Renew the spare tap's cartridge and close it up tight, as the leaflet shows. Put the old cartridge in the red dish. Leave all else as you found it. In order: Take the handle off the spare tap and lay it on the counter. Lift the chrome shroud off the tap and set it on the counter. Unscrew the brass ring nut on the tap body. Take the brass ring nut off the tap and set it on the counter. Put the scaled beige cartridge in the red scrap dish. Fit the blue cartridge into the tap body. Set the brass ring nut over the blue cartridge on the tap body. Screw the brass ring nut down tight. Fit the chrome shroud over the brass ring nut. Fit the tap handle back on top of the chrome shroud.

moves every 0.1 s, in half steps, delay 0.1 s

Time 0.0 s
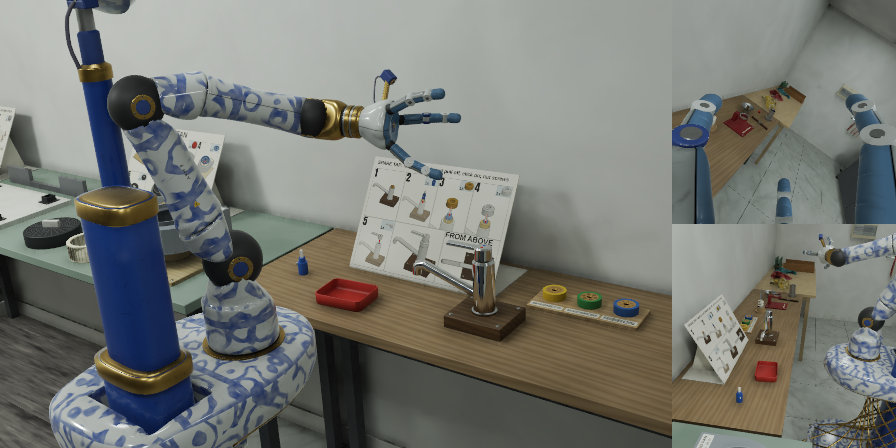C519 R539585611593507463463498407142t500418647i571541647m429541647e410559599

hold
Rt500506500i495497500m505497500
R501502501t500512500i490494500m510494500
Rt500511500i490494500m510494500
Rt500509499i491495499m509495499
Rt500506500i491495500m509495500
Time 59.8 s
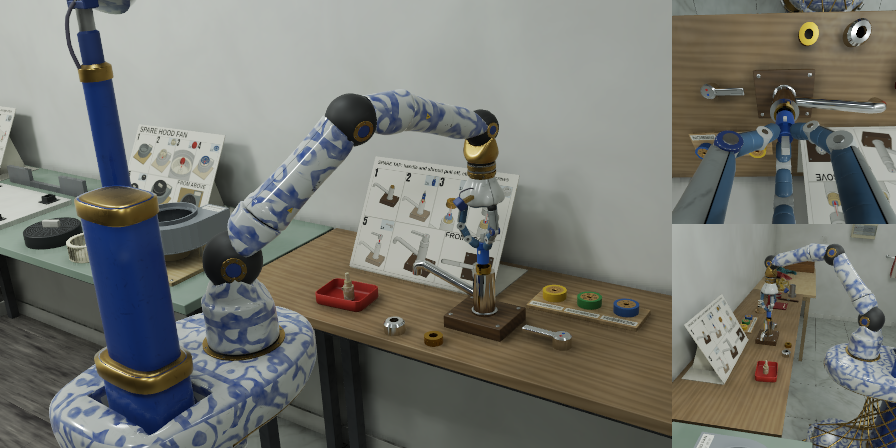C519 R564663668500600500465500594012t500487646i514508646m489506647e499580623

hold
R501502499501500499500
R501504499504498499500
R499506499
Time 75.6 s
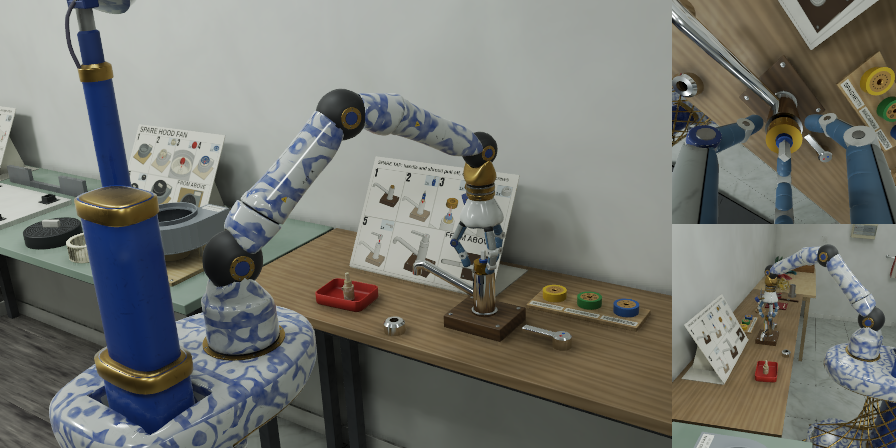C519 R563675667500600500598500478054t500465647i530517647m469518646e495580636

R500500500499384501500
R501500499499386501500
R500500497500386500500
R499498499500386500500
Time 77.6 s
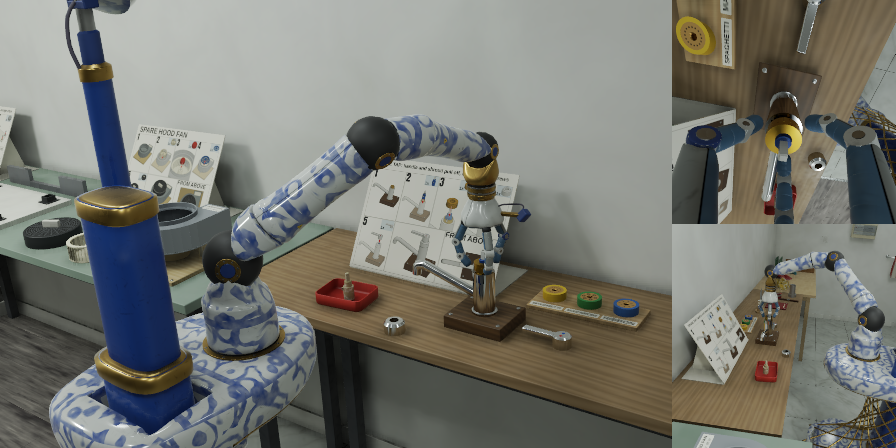C519 R563675667500600500419500441054t500465647i530517647m469518646e508589613

hold
R500498500500500500500
R500498500
Rt500503500i497499500m502499500
R500502500t500505500i495497500m504498500
Rt500505500
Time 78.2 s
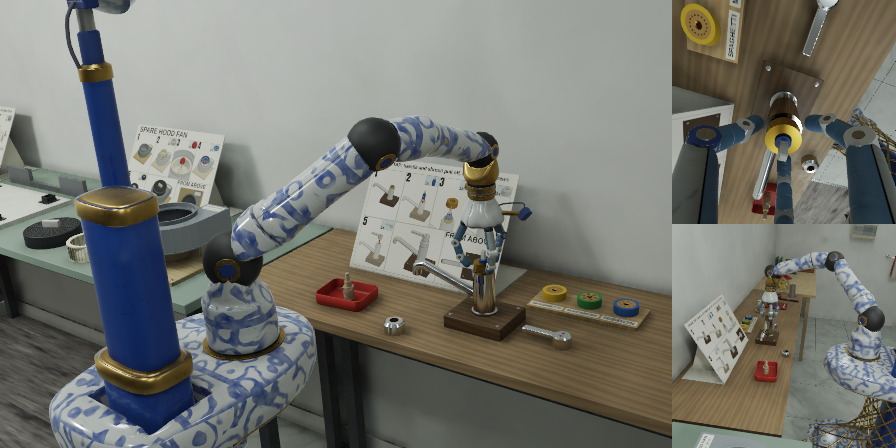C519 R564674667500600500423500436053t500466647i530517647m470518646e508589612

R500502500t500505500i496497500m504498500
Rt500505500i495497500m504498500
Rt500505500m504498500
Rt500501500i495498500m504497500
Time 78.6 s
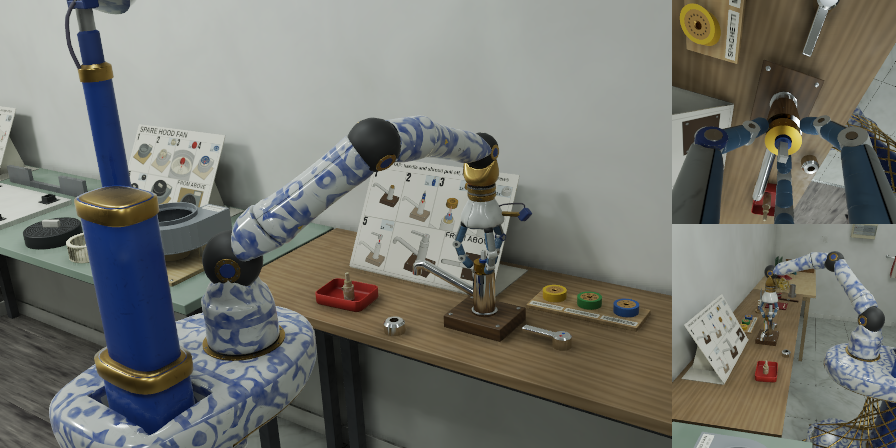C519 R564675667500600500423500436041t500472647i524514647m475515646e508589612

Ri499500500
R500500500500504500500t500514494i484491492m514491493
R500500500500524500500t500527487i470482480m529483482
R500500500500548500500t500529485i467481477m532482479
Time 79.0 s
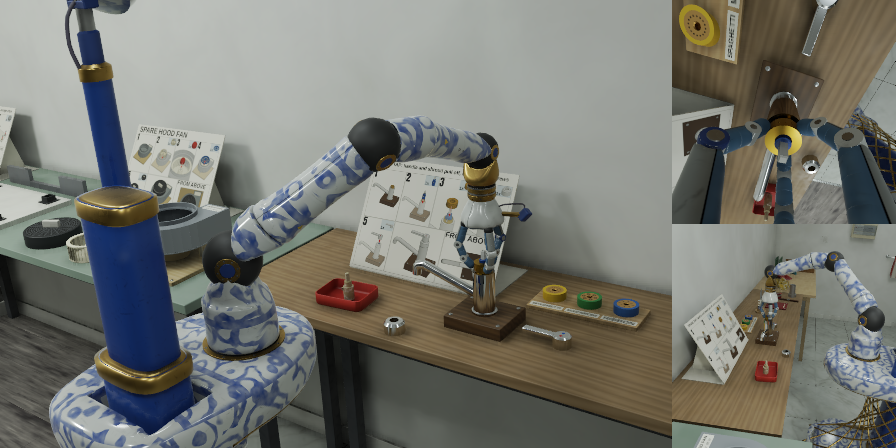C519 R564675667500600500421500439035t500475646i521512646m478513646e508589612

R500498500500578500500t500525488i471483482m527482483
R500498500500602500500i470484481m527480482
R500498500500614500500t500526486i468484479m529478480
R500498500501616499500t500529484i464482475m532476476
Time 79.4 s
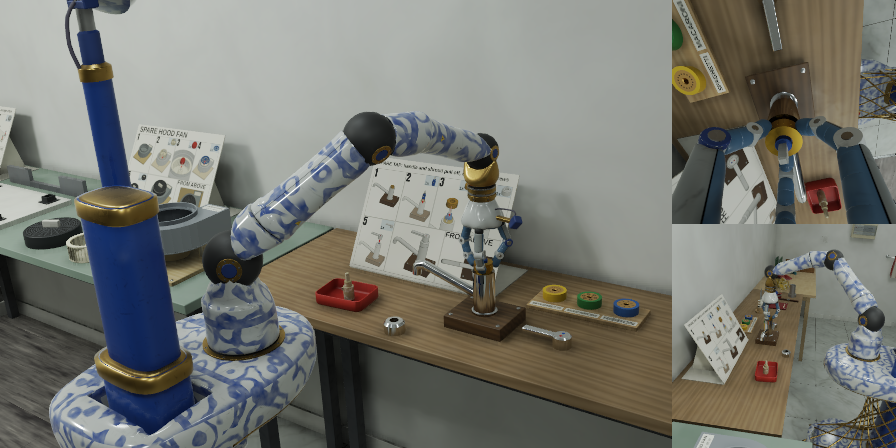C519 R564675667500600500400500494033t500476646i521511646m479515646e506587615

R500498500500614500500t500532481i461480470m535474472
R501498501500614500500t500532481m536474471
R501498501500616500500
R501496501501616499500m535473471
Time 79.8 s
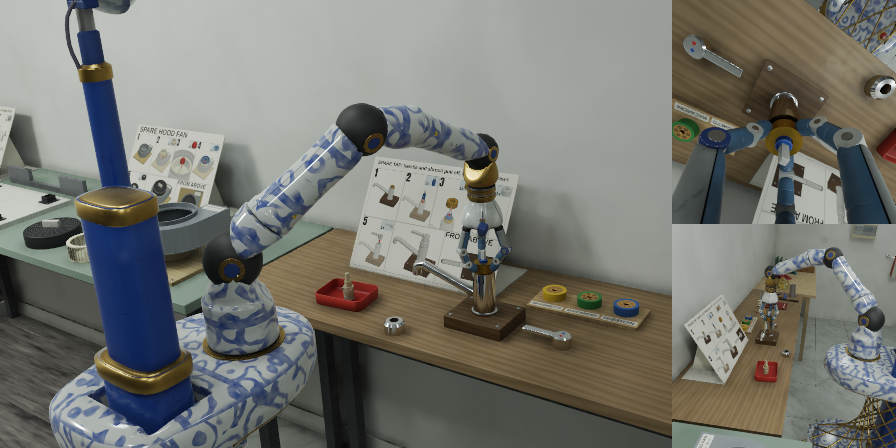C519 R563675667500600500428500570033t500476646i521511646m479515645e503584621

R503498500501616499500e490492519
R503496500500616500500
R503496500500616500500
R503498500501616499500
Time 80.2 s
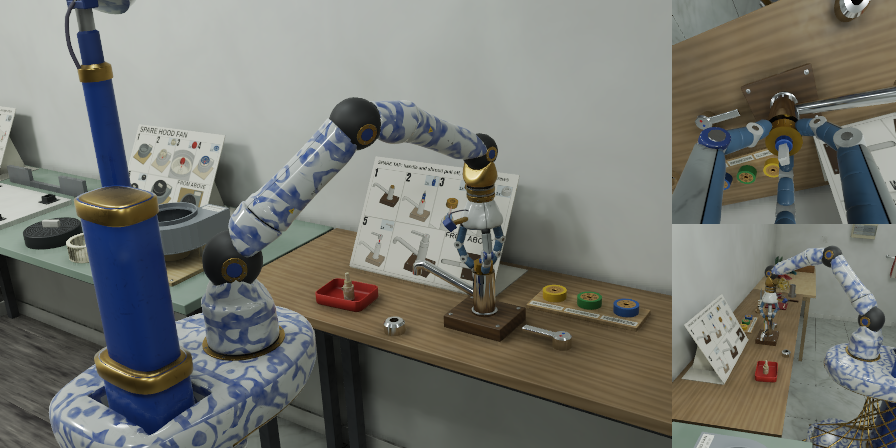C519 R563676667499600500504500600033t500476646i521511646m479515645e501582625

R504498499501614499500i460481470
R504496499500614500500
R504496499500616500500
R503496497501616499500m534472471
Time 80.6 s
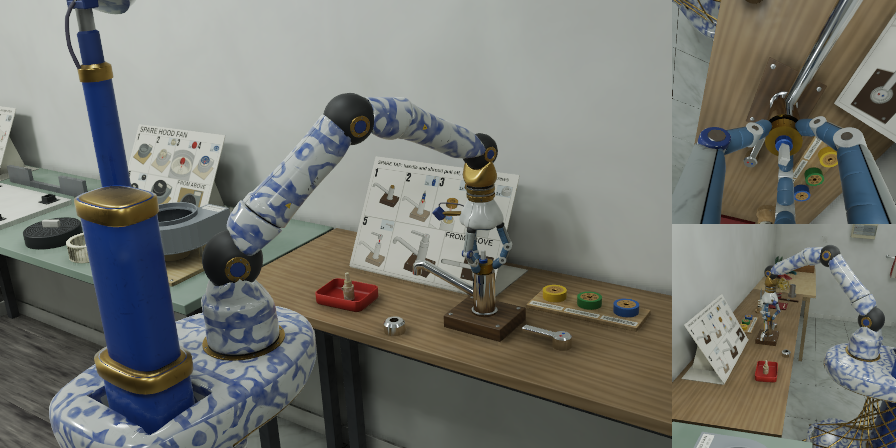C519 R563676667499600500576501565033t500476646i521511646m479515645e498581630

R503496497501616499500
R503498497500616500500
R501498496500616500500
R501496496500614500500
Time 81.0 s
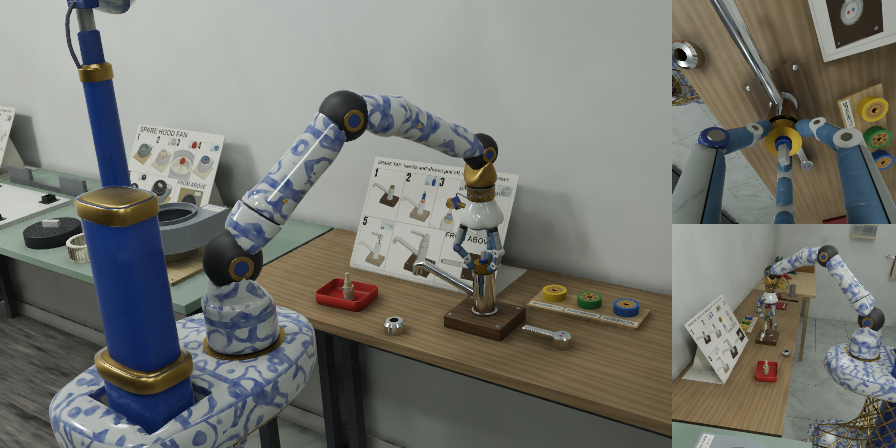C519 R563676668500600500599500487033t500476646i520511646m478514646e496581636

R501496496500614500500
R500498494500616500500
R499498496500616500500
R499496496500616500500
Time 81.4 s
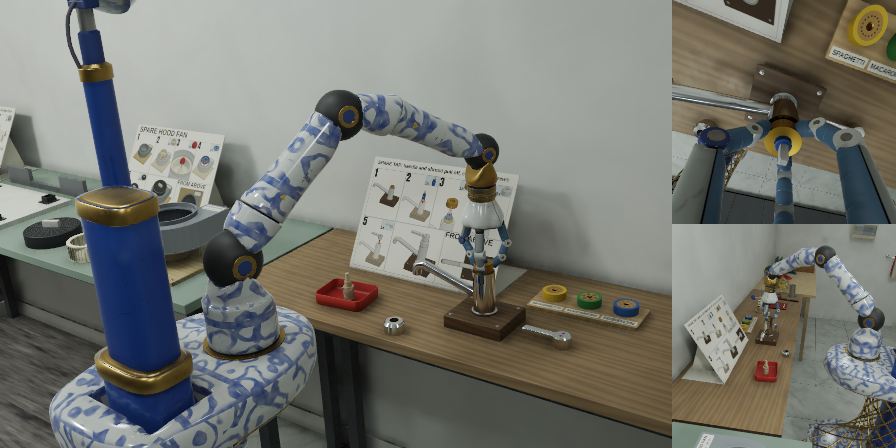C519 R564676667500600500557501418033t500476646i520511646m478513646e494581641

R499498496500616500500e490500519
R497498497500616500500
R497498497500614500500
R496498499500614500500
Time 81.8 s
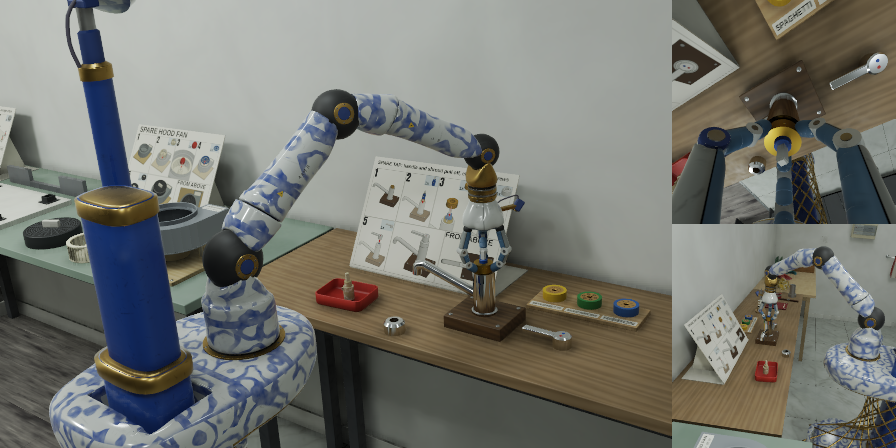C519 R564676667500600501477500403033t500476646i519512646m478513646e492582645

R497498500500616500500
R497498500500612500500
R497498500500592500500
R499496501500568500500
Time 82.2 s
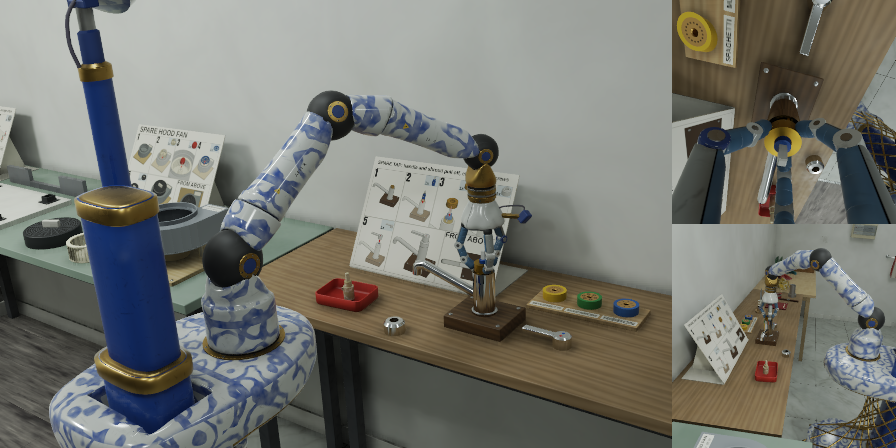C519 R564676667500600500414500449033t500476646i519512646m477513646e490583651

R499496501500536500500
R499498501500512500500
hold
hold
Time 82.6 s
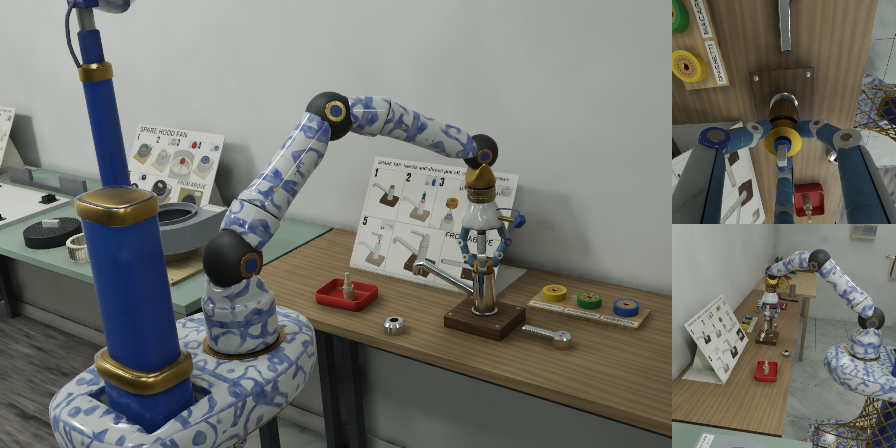C519 R564676666500600500404500471033t500476646i519512645m477513646e489584653

R500496503t500518492i479489488m521485488
R500494503t500499500i499500500m501500500
Ri501500500m499500500
R499494501500496500500t500499500i501500500m499500500
R499496501500476500500t500499499i500500499m499500499
R500498500500450500500t500498500i500500499m498501500
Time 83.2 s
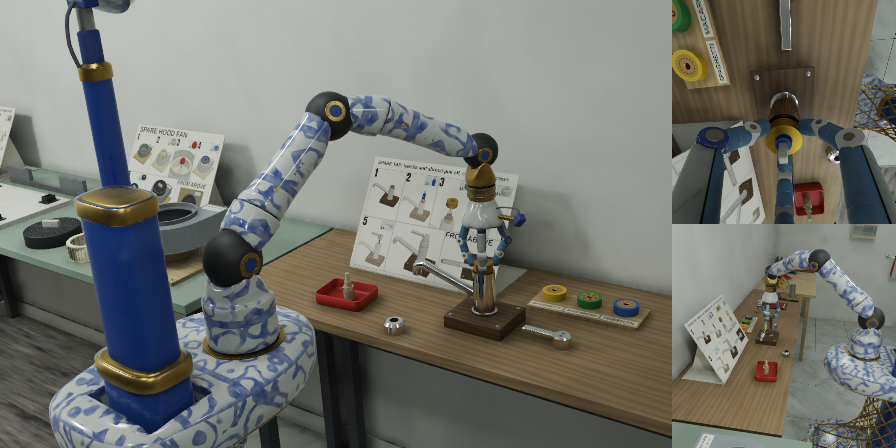C519 R564675667500600500405500470038t500473646i522513647m476515646e489584653

R500500500499420499500t500492500i507504499m494503500
R500500500497398500500i509504500
R499500499499388501500i507503501
R500500497500386500500i503501501
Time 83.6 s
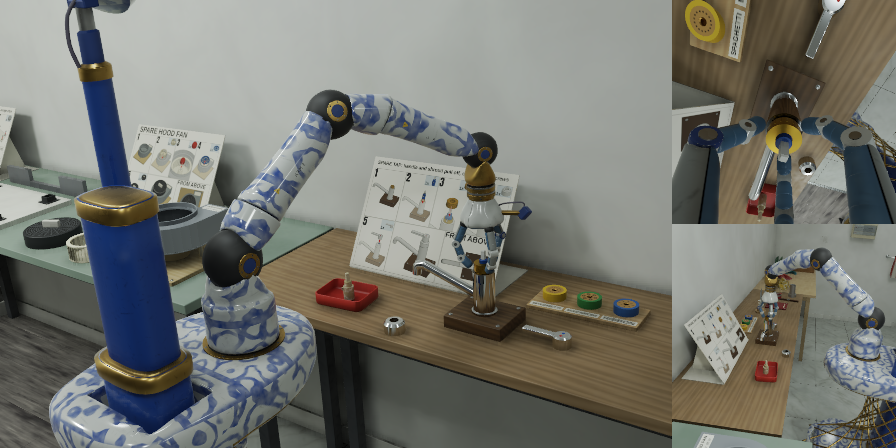C519 R564675667500600500433500426050t500467646i528516646m471517646e490583650

R500500500500386500500
R500498500500384500500m500500501
R500500500500384500500
R500500500500386500500
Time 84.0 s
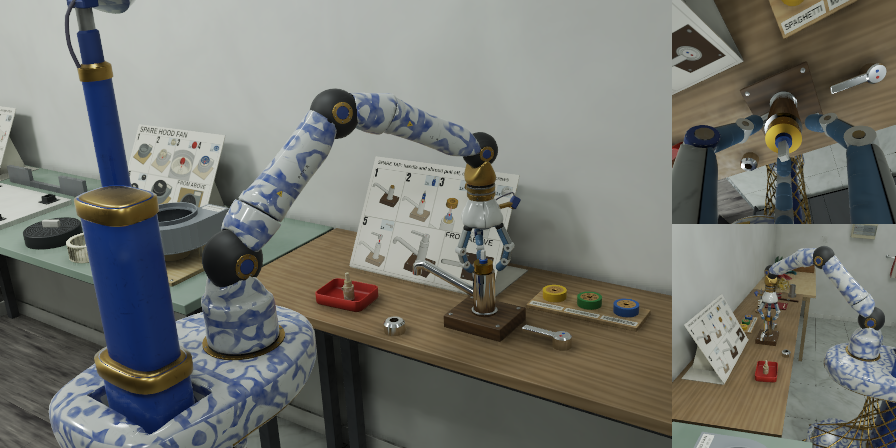C519 R564675667500600500509500400054t500465646i531518647m470518646e492581645

R500498500499386499500
R500498500499384499500e514498469
R501500499499384501500
R501500499499386501500
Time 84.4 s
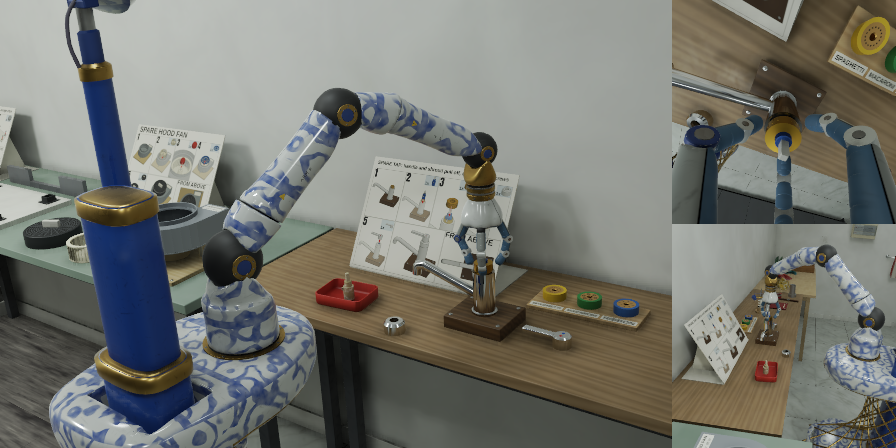C519 R563675667501600500580499440054t500465646i531518647m470518647e494580639

R500500500500386500500
R497500500500386500500
R500500500500386500500
R500500500499386501500
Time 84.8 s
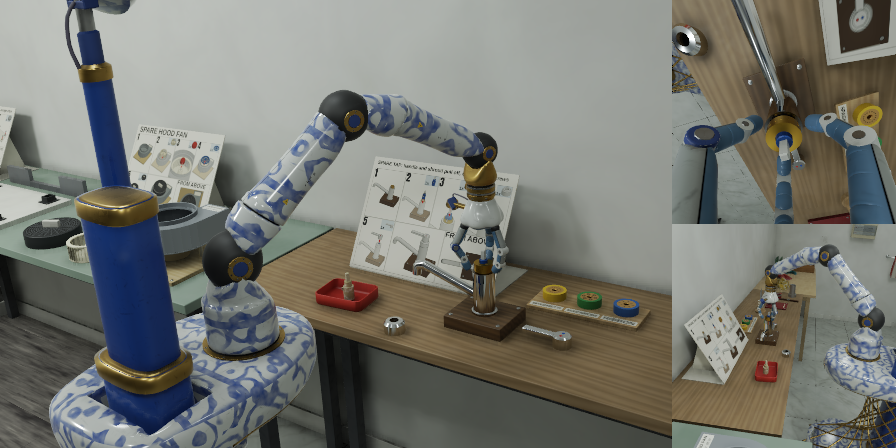C519 R564675667500600500598500519054t500465646i531518647m470517647e496580634

R500500500499384501500
R500500500500384500500
R500500500500386500500
R500500500499386499500
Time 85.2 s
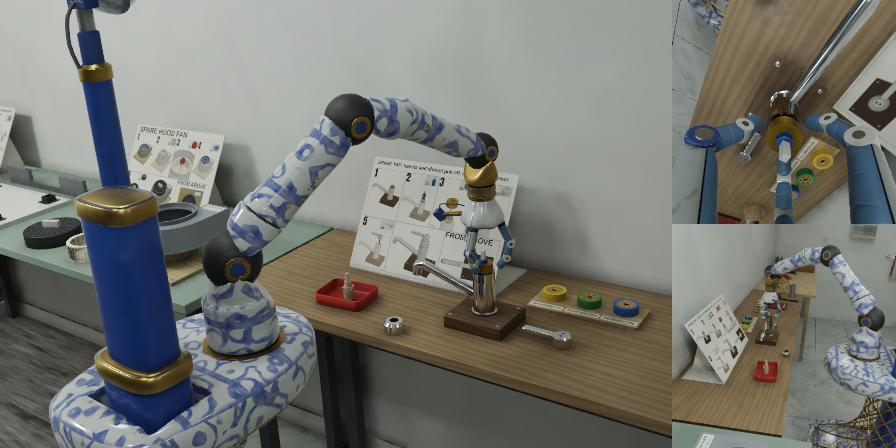C519 R564675667500600500552500585054t500465646i531518647m470517647e499581629

R500500500499386499500
R500500500500384500500
R500500500499384501500
R500500500499386501500e517512471
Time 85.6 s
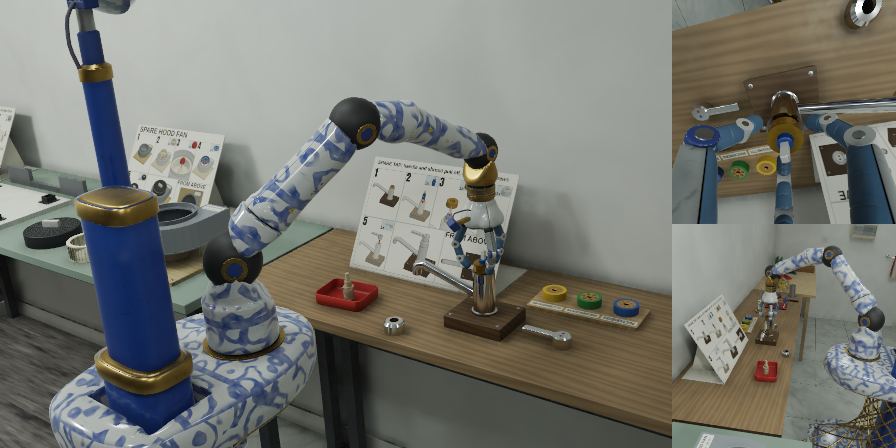C519 R564675667500600500472500596054t500465646i531518647m470517647e501582624

R500500500500386500500
R500500500500386500500
R500500500500386500500
R500500500500384500500
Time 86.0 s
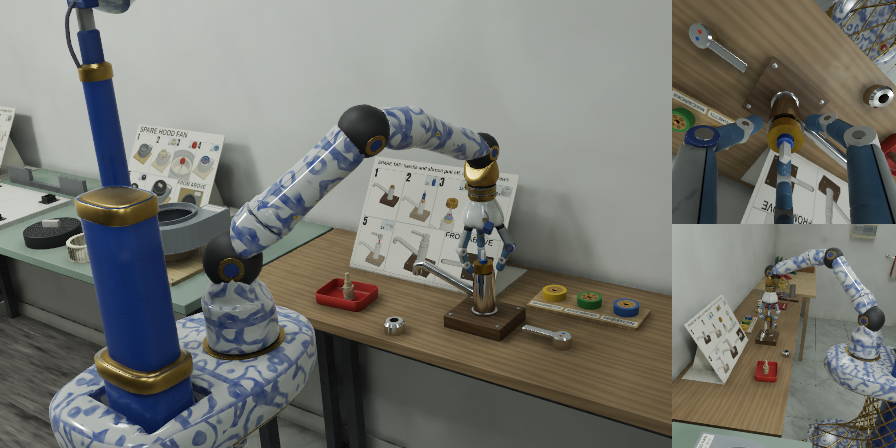C519 R564675667500600500410500544054t500465646i531518647m470517647e504585619

R499500499500384500500
R499500499499390499500
R500500500499408499500
R500500500500432500500
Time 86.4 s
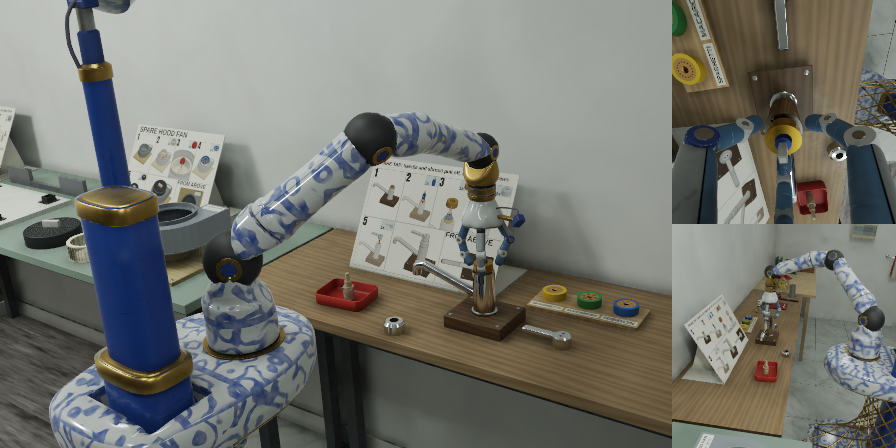C519 R564675667500600500407500464054t500465646i531518647m470517647e507587614

R500500500500464500500
R500500500500488500500
hold
hold
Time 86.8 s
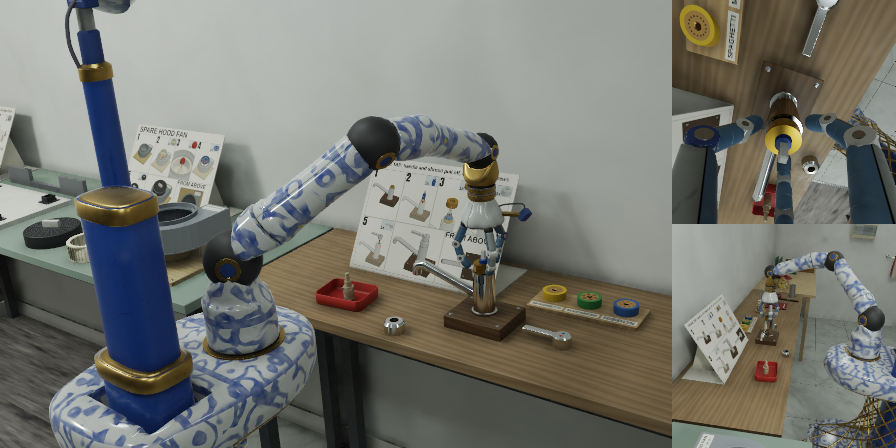C519 R564675667500600500423500437054t500465646i531518647m470517647e508589613

Rt500504501i495497500m505497500
R499500501
Rt500504501i495497500m505497500
R500502500t500506500i495497500m505497500
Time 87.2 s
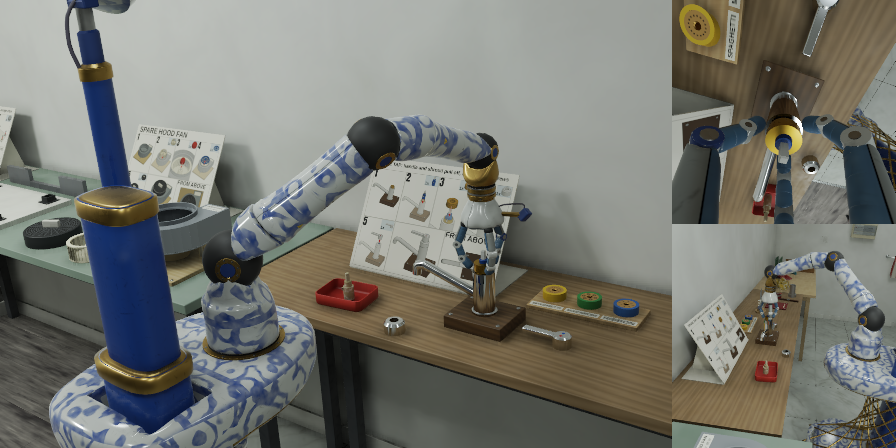C519 R564675667500600500422500437046t500468647i527515647m474515647e508589613

Rt500506500i495497500m505497500
Rt500506500i495497500m505497500
Rt500501500i498499500m501500500
R500498500500504500500t500514494i484491492m518490491
R500500500500522500500t500525487i470483481m532482480
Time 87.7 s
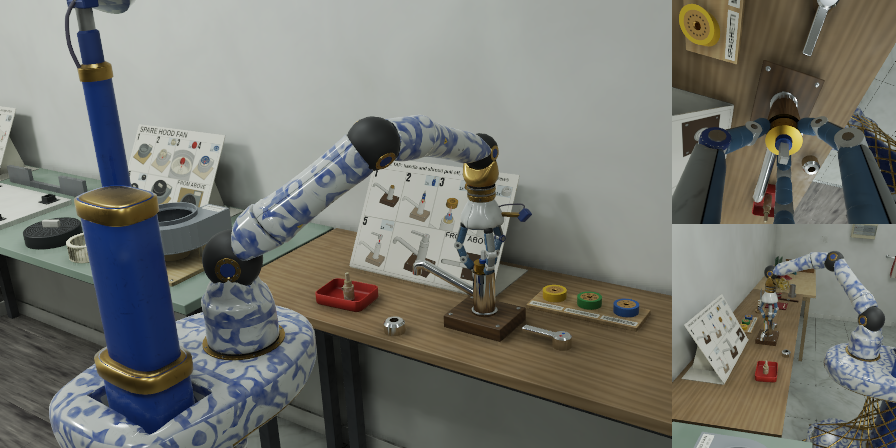C519 R564675667500600500422500437037t500473648i523513647m476514648e508589613

R500500500500548500500t500525487i470483480m532481479
R500498500501578499500i470484481e493492507
R500498500501602499500m529480480
R500498500501612501500t500527486i466483478m532478477
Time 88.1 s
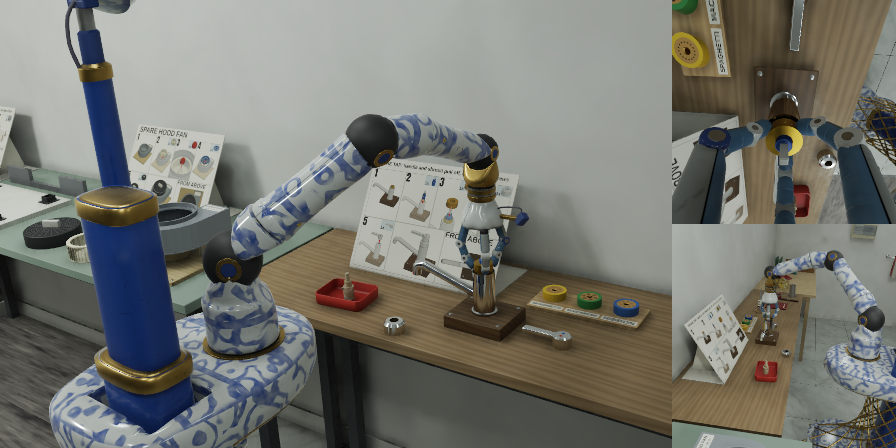C519 R564676667500600500406500465033t500476646i522511646m479514646e507588614

R500498500500614500500t500530483i463481473m536476472
R500498500500616500500t500532481i460479469m539474468
R500496500500616500500m538474468
R500496500500614500500
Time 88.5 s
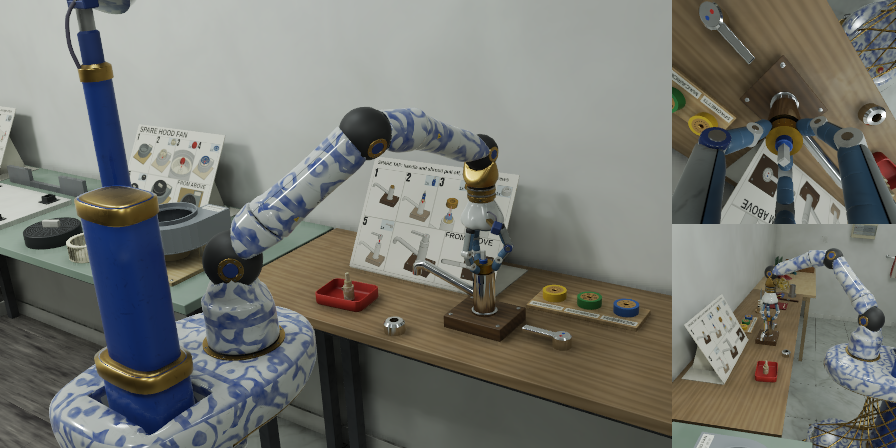C519 R563676667500600500410500544033t500476646i521511646m479514646e504585619

R500498500501614499500
R500498500501614499500
R503496500500616500500
R503496500500616500500
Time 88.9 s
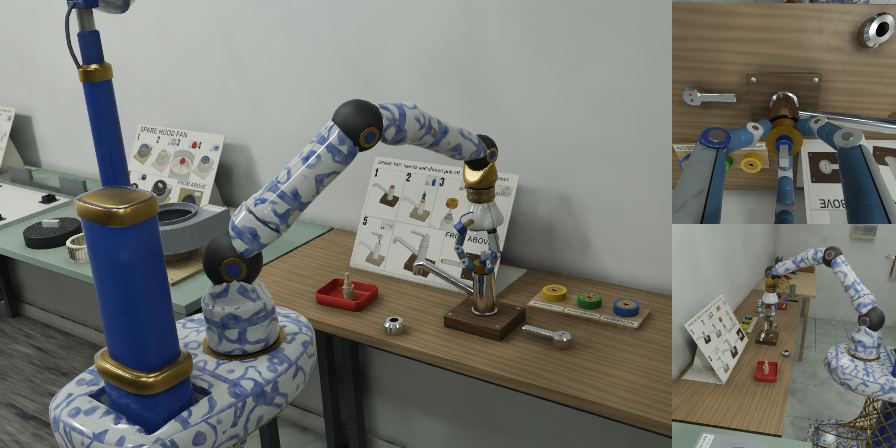C519 R563676667500600500472500596033t500476646i521511646m479514646e501582624

R503498500500614500500
R501498499501614499500
R501498499501616499500i460481469m537473468
R501496499500616500500
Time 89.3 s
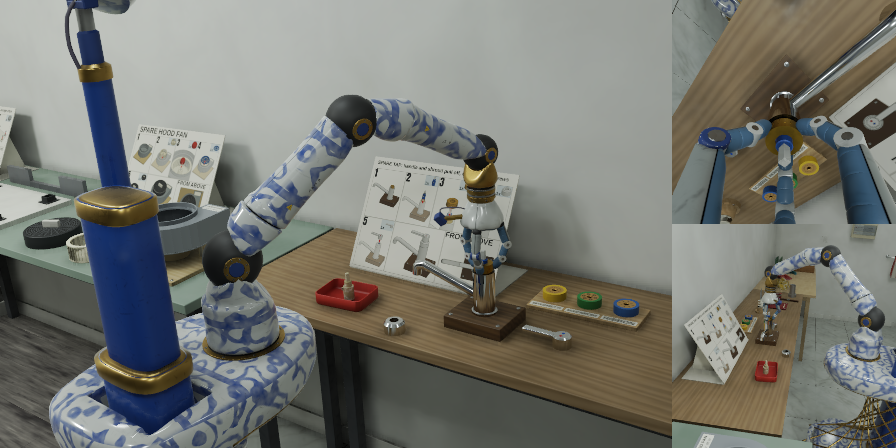C519 R563676667500600500552500585033t500476646i522511646m479514646e499581629

R503496500500614500500
R501498499500614500500
R503498497501616499500e492498517
R503498497501616499500
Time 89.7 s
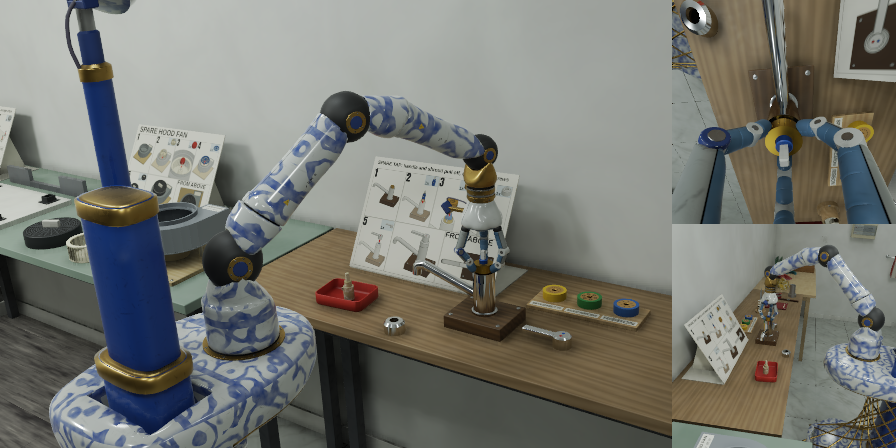C519 R563676667500600500598500519033t500476646i521512646m479513646e496581635

R503498497500614500500
R500498497500614500500
R500498497500614500500
R500498497501616499500
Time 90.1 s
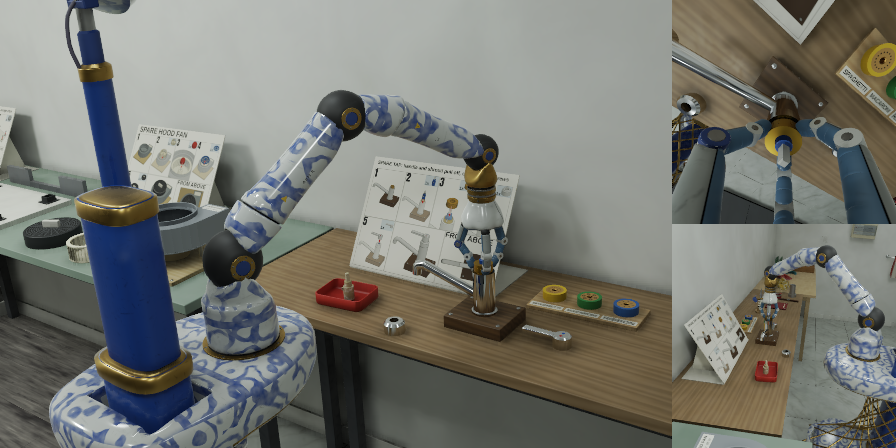C519 R564676667500600500580500441033t500476646i520512646m478513646e495581639

R500498497500616500500
R500498497500614500500
R500498497500610500500
R499498499500588500500
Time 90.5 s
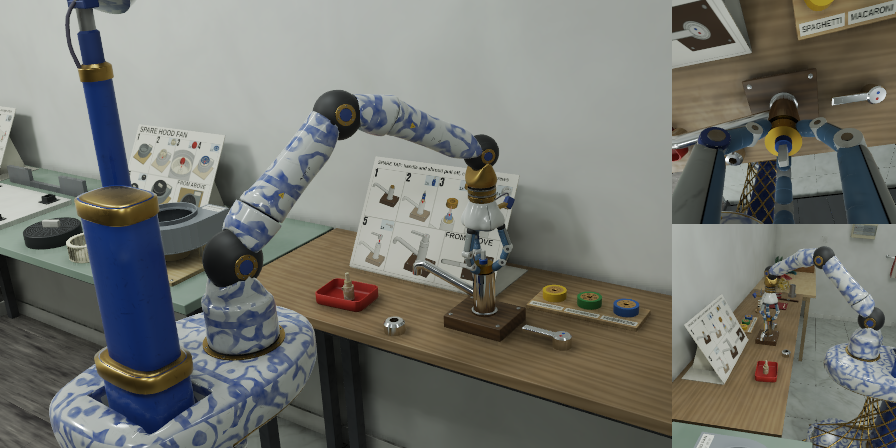C519 R564676667499600500510500401033t500476646i520512646m478513646e492582645

R499498499500564500500
R499498499500552500500
R499498499499550499500t500528485i467483477m533477475
R499498499499548499500t500525487i469485480m530478478
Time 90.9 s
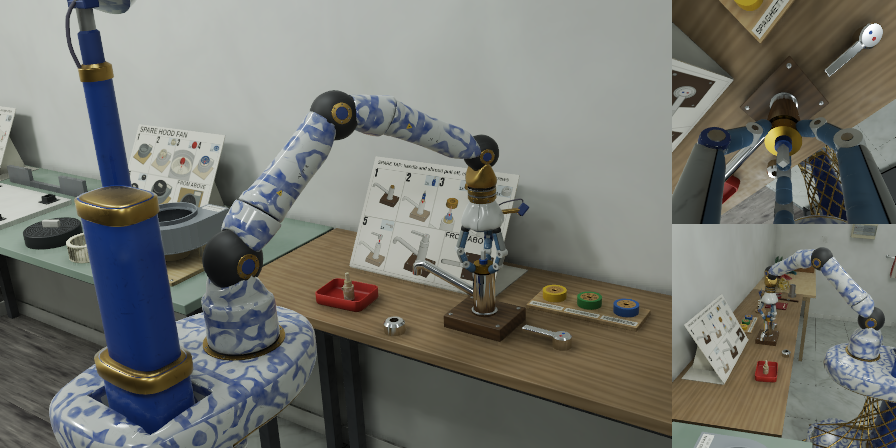C519 R564676667499600500458500409033t500476646i520512646m478513646e491583648

R499498499500548500500t500524488i471486482m529479480
R500498500500548500500t500526487i469485481m531478478
R500498500500548500500t500529485i466483477m534476474
R500498500500548500500t500531482i462482472m537474470
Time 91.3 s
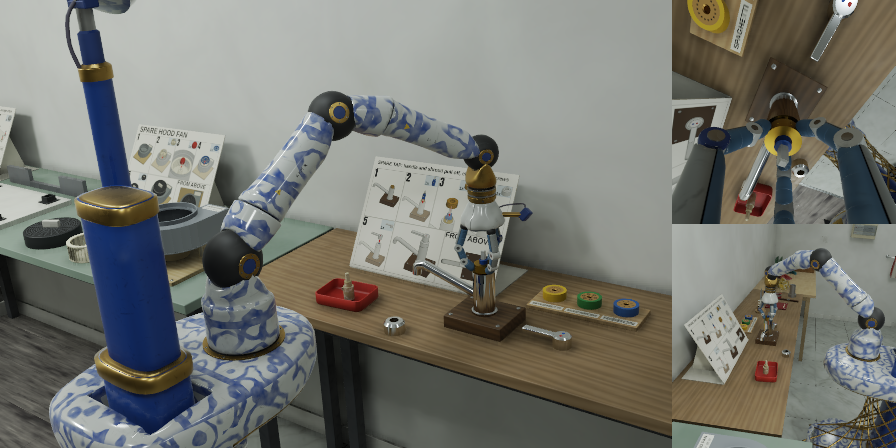C519 R564676667500600500429500429033t500475646i521512646m478513646e490583650

R500498500500546500500t500533481i460482470m538473468
R500498500500536500500m537472468
R500498500500526500500m536470467
R500500500500492500500
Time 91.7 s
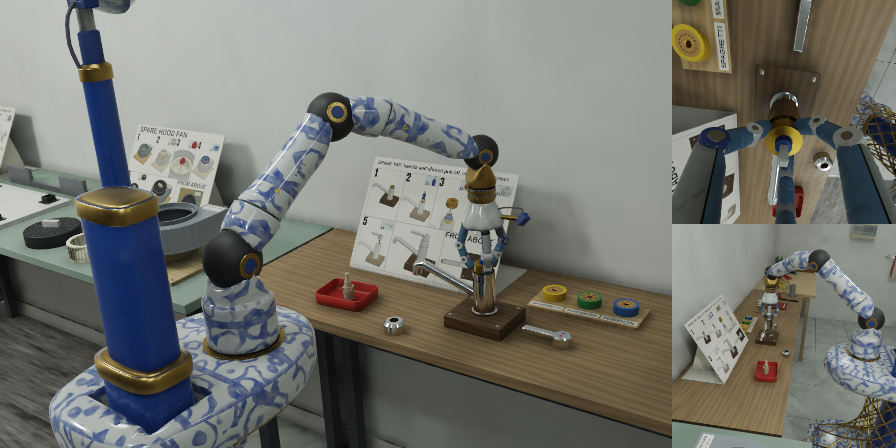C519 R564676667499600500411499454033t500476646i522509646m480516646e489584652

Ri458485470m535468467
hold
hold
hold
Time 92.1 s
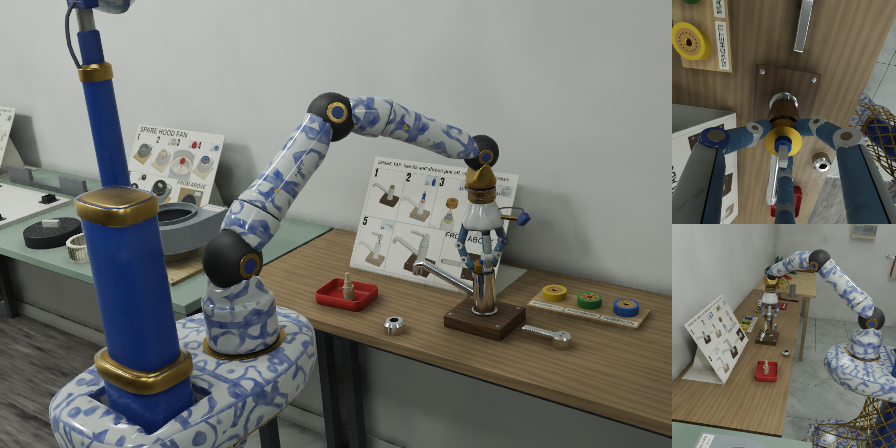C519 R564676667499600500413500450033t500476646i521510646m479514646e490584652

R500498500t500521490i474488485m525479484
R500496500t500504499i495498499m505496499
Rt500499500i500501500m499500500
R500496500t500499500i501501500m499500500
R500496500t500499499i501501499m499500499
R500492500t500498499i501501499m499500499
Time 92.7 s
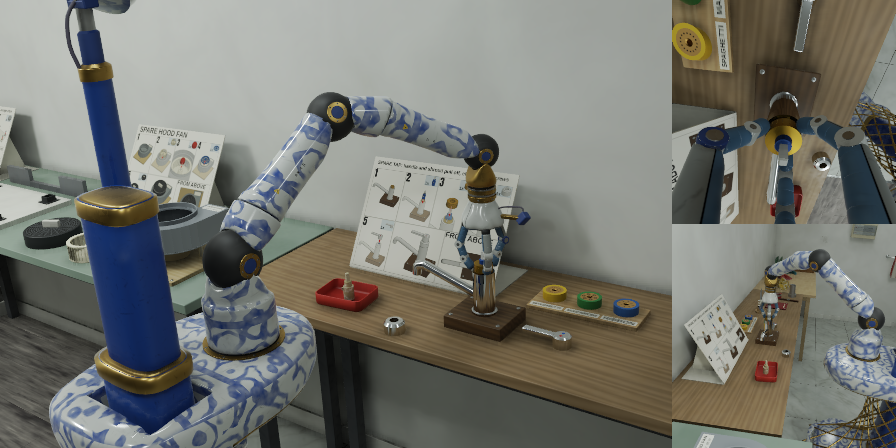C519 R564676667499600500413499451038t500473646i523511647m477516647e489584652

R500476500t500492500i506505500m494503499
R497458500t500487500i512508500m487505499
R490442499503500494500t500487501i512508501m487506500
R482436499505500489500m492503500
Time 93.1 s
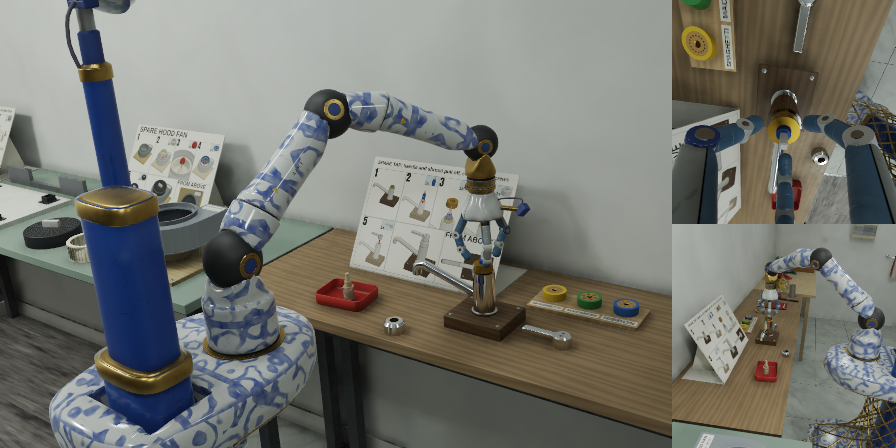C519 R563670667500600500413500451057t500463646i531517646m468519646e488583651

R458448498508496480500i504503500
R435472498511492472500
R409494499512488470500
R397512497512486473500
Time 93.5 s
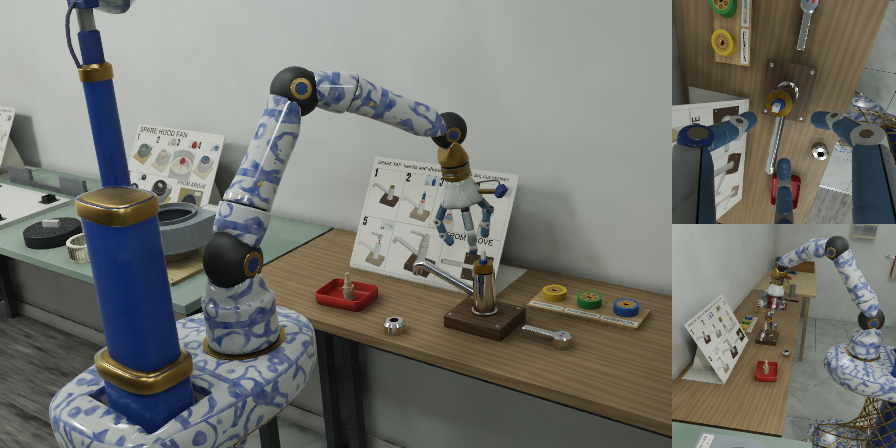C519 R554661667517598508417518448069t500457647i537521647m463521646e474569646

R397530497510484481500
R401544499504484490500
R412558501497484500500
R422570500492486511500
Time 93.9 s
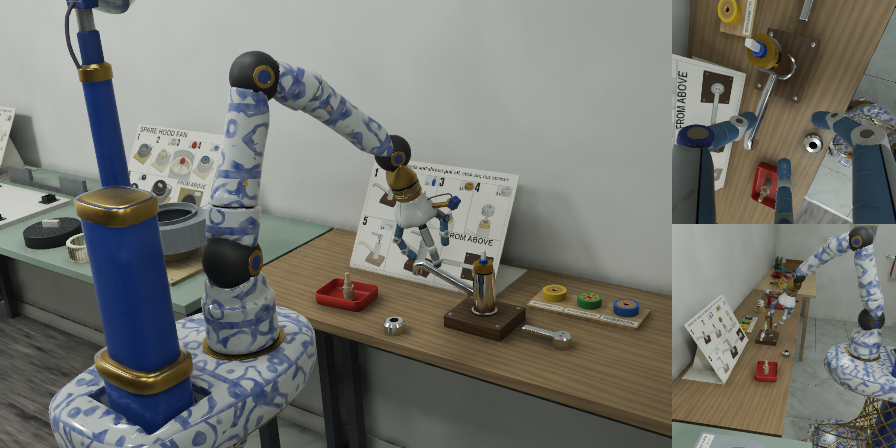C519 R533668667527595516426531441069t500457647i537521646m463521646e457559634

R435580501486486520500
R443586501483486526500
R451588502483486526500
R456586502483488526500
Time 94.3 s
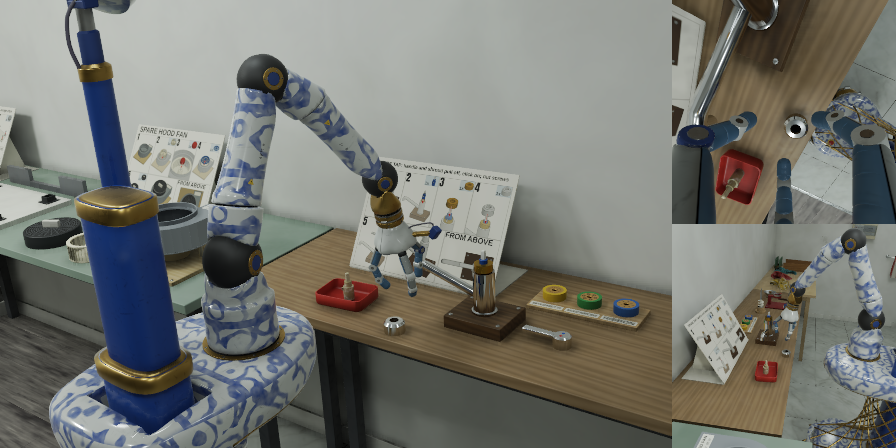C519 R519685667513599508429515431069t500457647i537521646m463521646e460561640

R467570502488492519500
R479550502490494513500
R490526499
hold
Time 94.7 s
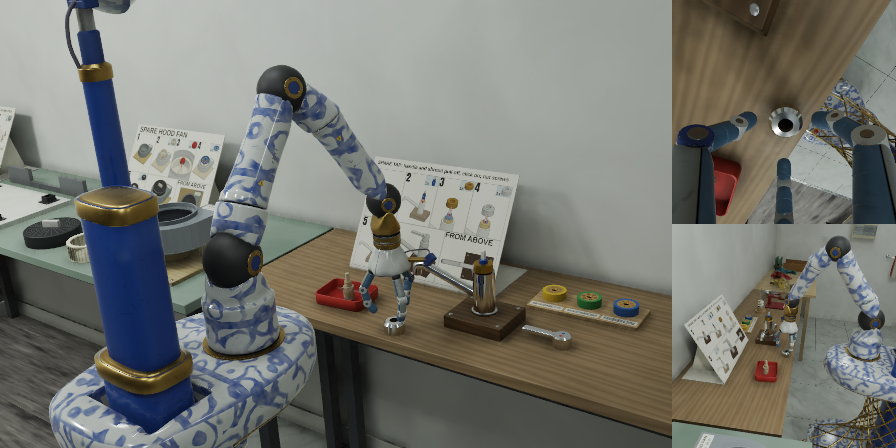C519 R513698667500600500433500426069t500457647i537521646m463521646e467569651

hold
hold
hold
R503518500t500503500i498499500m502499500
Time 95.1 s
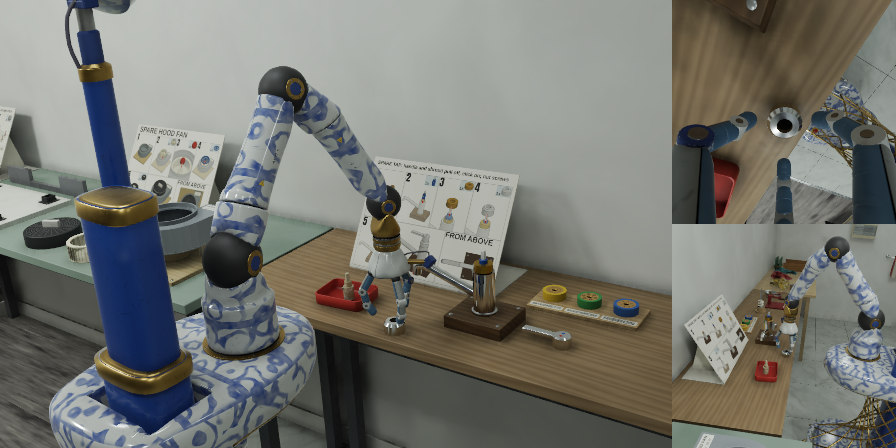C519 R512699666500600500433500426069t500457647i537521646m463521646e468569651

R503538500t500505500i496498500m504498500
R501546499t500505500i496498500
R500540500t500505500i496498500m504498500
R499524499t500506500i496498500m504498500
